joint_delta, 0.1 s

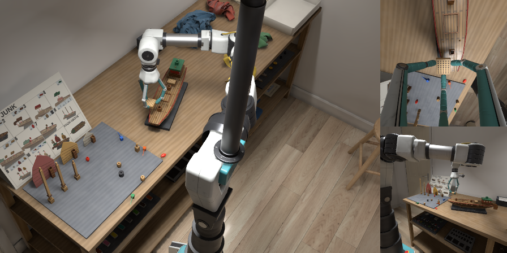R joints 76 72 -78 99 -95 88 48, 473 -376 154, 0 0 -100, -93 37 0, 41, tips 0 -29 199, 24 14 199, -22 12 199. Torso joints 406. Base. Camera -232 734 1524, 27 -59 -76, -89 -46 5

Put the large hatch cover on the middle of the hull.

R491560512448512491365485t500506499i493494498m504498499 B500500500
